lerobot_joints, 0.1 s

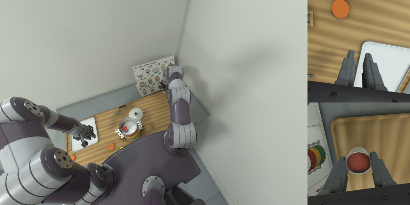R joints 26 74 8 55 0 41 -121, 532 -423 73, 1 -1 -100, -100 -8 -1, 43. L joints 14 17 47 102 0 13 -16, 355 259 160, 0 0 -100, 4 100 0, 18. Torso joints 826. Base. Camera 6 -33 888, 47 -24 -85, -45 -89 0
{"right_j1.pos": 26.4, "right_j2.pos": 74.4, "right_j3.pos": 8.5, "right_j4.pos": 55.5, "right_j5.pos": 0.0, "right_j6.pos": 40.6, "right_j7.pos": -121.1, "right_grip.pos": 45, "left_j1.pos": 13.7, "left_j2.pos": 17.0, "left_j3.pos": 47.2, "left_j4.pos": 102.3, "left_j5.pos": 0.2, "left_j6.pos": 13.5, "left_j7.pos": -16.2, "left_grip.pos": 20, "t1.pos": 826.3, "forward.pos": 0.0, "left.pos": 0.0, "turn_left.pos": 0.0}

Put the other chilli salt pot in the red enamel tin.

{"right_j1.pos": 22.7, "right_j2.pos": 60.0, "right_j3.pos": 14.9, "right_j4.pos": 71.0, "right_j5.pos": 0.2, "right_j6.pos": 34.1, "right_j7.pos": -116.7, "right_grip.pos": 41, "left_j1.pos": 13.7, "left_j2.pos": 16.9, "left_j3.pos": 47.2, "left_j4.pos": 102.4, "left_j5.pos": 0.3, "left_j6.pos": 13.4, "left_j7.pos": -16.2, "left_grip.pos": 20, "t1.pos": 826.2, "forward.pos": 0.1, "left.pos": -0.2, "turn_left.pos": 0.0}
